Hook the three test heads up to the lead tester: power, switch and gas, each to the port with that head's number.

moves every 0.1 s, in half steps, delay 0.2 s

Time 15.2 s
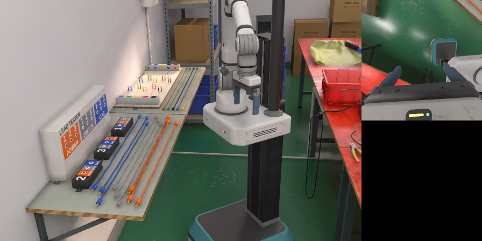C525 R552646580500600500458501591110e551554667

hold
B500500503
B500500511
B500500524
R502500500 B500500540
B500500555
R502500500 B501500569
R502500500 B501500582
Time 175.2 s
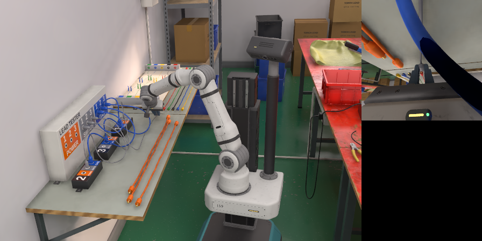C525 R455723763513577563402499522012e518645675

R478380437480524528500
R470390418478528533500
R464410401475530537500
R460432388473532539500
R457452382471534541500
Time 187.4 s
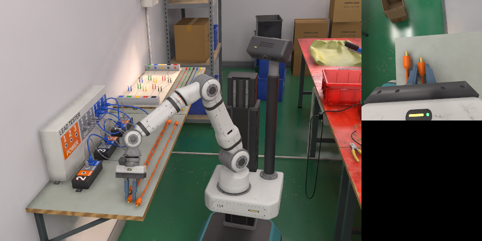C525 R439730566493590457401500517017e518643634

R498504502
R498500502
R498484504
R499462506
R503430510500504500500
R504404513500514500500
R505382521500526500500
R506372531500538500500
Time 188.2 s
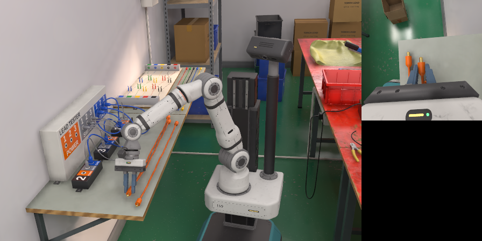C525 R439720567492590458402500519017e521642635

R502376551500548500500
R493390568500558500500
R485412587500564500500
R475436600500566500500
R462456606502568500500
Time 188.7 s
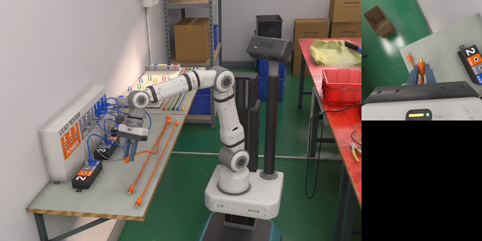C525 R439690579476590464417500556017e534638643

R448470604502572498500
R431480596502572500500
R416488586500570500500
R401494576500566500500
R391500567500562500500
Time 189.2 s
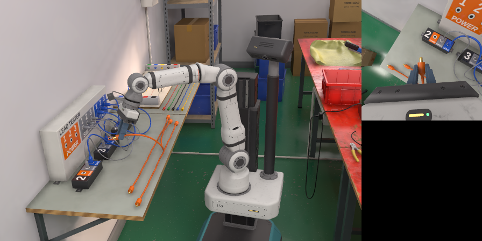C525 R427681605460590484464501593017e538637647

R383508562502554500500
R380520555502548500500
R387536550502536500500
R400554540500520502500
R421558530500508502500
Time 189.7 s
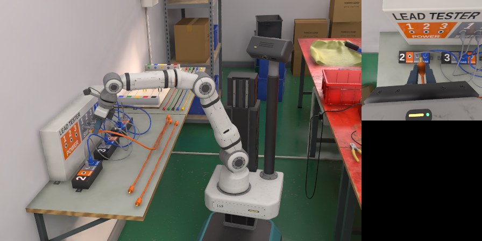C525 R399682621458591505513501599017e515643642

R447554517
R471538506
hold
hold
R500500498
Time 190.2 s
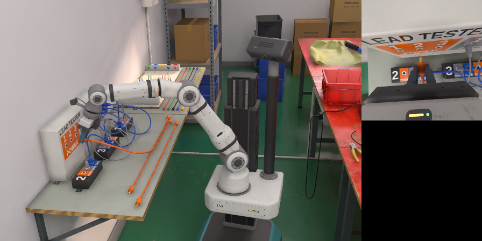C525 R384694627458590507519501598017e499651641

hold
hold
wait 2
R490500501
R479500503500498500500
R477500505
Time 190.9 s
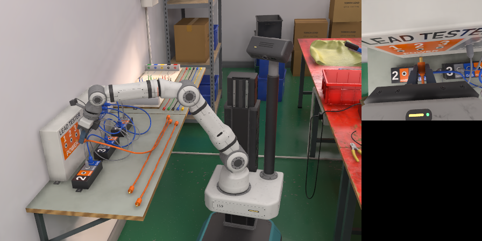C525 R383695626458590507519501598017e499651641

R481498504
R486498502
R486500502
R488500502500500502500
R488500502
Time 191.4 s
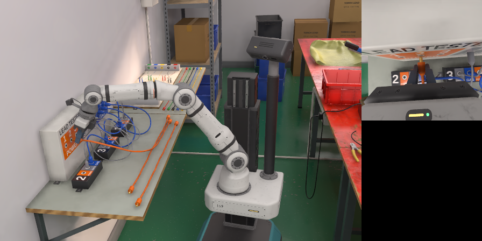C525 R379694627458590507518501598017e494654641

R484500502500500502500
R479502503501500504500
R475502503
R473502503501500506500
R469502504
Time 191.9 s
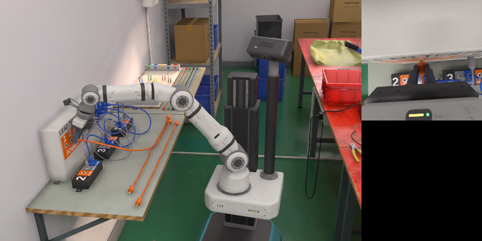C525 R376694628457590507518501598017e491656641

R473502505
hold
R477502503
R490502501499500504500
R504500499500500502500
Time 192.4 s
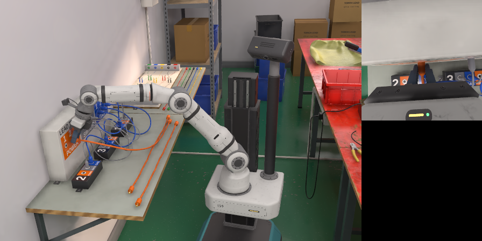C525 R375694628458590508518500598017e489658640

R506500499
R508500499500500500500
hold
hold
R502498500500500500500
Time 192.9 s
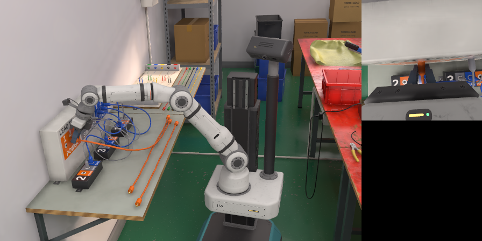C525 R375695628456590508518501598017e491656641

hold
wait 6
R500498500500500500510
hold
hold
hold
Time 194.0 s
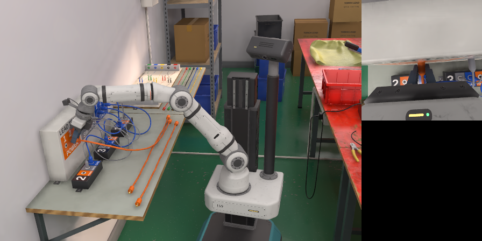C525 R375695628456590507518501598017e491656641

hold
R510488499500500498500
R525466497
R545442508501496496500
R565428529503492494500
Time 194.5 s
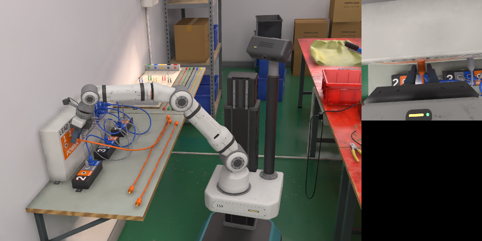C525 R376693628457590508518500598027e491656641

R581442561507486489500
R589470588512478483500
R591496607515472478500
R591506610517468474500
R591508608520464470500
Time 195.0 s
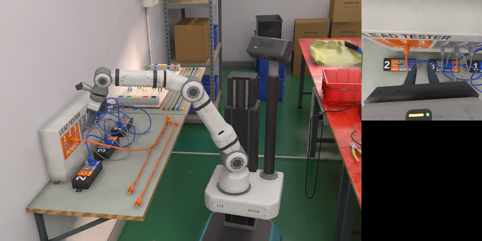C525 R394681641464593508505493600027e504648646

R589508610522460469500
R588508612522456467500
R591508610525454465500
R591508610525454463500
R589508610527454463500
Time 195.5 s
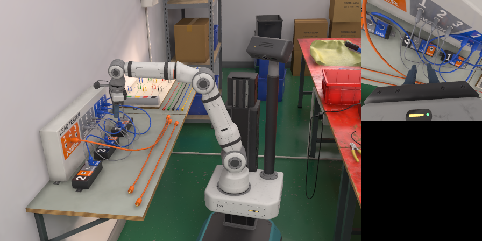C525 R417683669484597517468479592027e517642653

R588508612527454463500
R588508612527452463500
R591512610525454465500
R589516610524456467500
R589522610524458467500
